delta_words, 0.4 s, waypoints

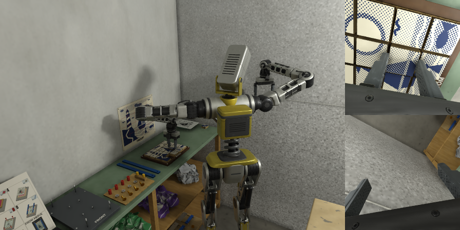R 612 550 1814, 0 100 0, -99 0 -11, 110. L -52 880 1732, 0 100 0, 83 0 -56, 45. Base. Camera 920, -2 35 94, 100 6 0

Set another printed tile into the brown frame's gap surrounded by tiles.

L left 1 down 1 away 1 ccw 1 open 11
